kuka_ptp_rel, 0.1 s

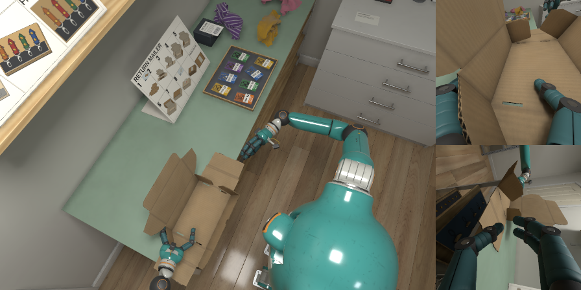R joints -3 57 1 99 136 -62 -86, 373 -288 914, 35 92 -19, 12 16 98, 15, tips 0 -17 146, 12 16 147, -12 15 147. L joints 32 41 -26 89 107 -53 8, 494 96 876, 23 -90 -36, -96 -16 -21, 89, tips 0 53 145, 12 -52 147, -12 -52 147. Torso joints 484. Base. Camera 218 178 2032, 23 -37 -90, -90 -43 -5

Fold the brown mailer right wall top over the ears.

R: PTP_REL {A1 0.94, A2 -3.11, A3 -0.55, A4 -5.35, A5 1.14, A6 -3.90, A7 -4.96}
R: GRIP(15.2)
L: PTP_REL {A1 -0.03, A2 -0.05, A3 -0.01, A4 -0.12, A5 0.04, A6 -0.04, A7 -0.09}
L: GRIP(93.8)
L: SET_thumb({thumb_x 0.0, thumb_y -1.4, thumb_z -0.5})
